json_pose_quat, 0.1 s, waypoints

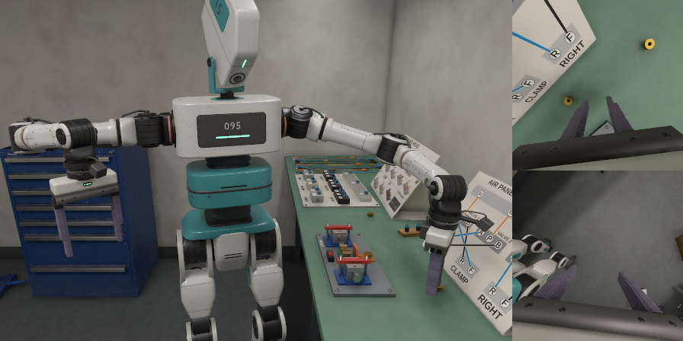R 346 -369 208, 0 0 -100, 44 -90 0, 100. L 513 438 63, 0 -1 -100, 64 -76 1, 43. Base. Camera 1150 -167 602, -93 22 -29, 23 97 -2
{"right": {"position": [0.346, -0.369, 0.208], "rotation": [0.000, 0.975, 0.224, -0.001], "gripper": 0.100}, "left": {"position": [0.513, 0.438, 0.063], "rotation": [0.003, 0.939, 0.343, 0.001], "gripper": 0.043}, "base": [0.000, 0.000, 0.000]}

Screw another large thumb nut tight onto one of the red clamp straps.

{"right": {"position": [0.346, -0.370, 0.209], "rotation": [0.001, 0.975, 0.224, -0.002], "gripper": 0.101}, "left": {"position": [0.482, 0.477, 0.066], "rotation": [0.003, 0.860, 0.511, 0.002]}}
